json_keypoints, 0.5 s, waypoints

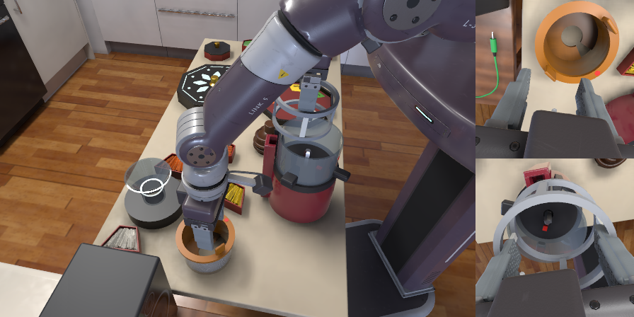R 335 -28 291, 0 -1 -100, -37 -93 1, 86. L 552 130 150, 0 0 -100, -44 -90 0, 54. Base. Camera 571 462 678, -14 -67 -72, -98 21 0
{"right": {"points": [335.3, -26.9, 410.7, 355.3, 21.4, 290.4, 315.6, -76.7, 291.0]}, "left": {"points": [552.2, 130.1, 269.9, 536.2, 96.8, 149.9, 568.5, 163.2, 149.9]}, "base": [0.0, 0.0, 0.000]}

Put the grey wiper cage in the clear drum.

{"right": {"points": [316.9, -3.4, 399.4, 337.7, 45.8, 279.0, 293.2, -53.6, 279.9]}, "left": {"points": [552.6, 130.0, 269.4, 536.8, 96.8, 149.4, 569.0, 163.2, 149.4]}, "base": [0.0, 0.1, 0.000]}
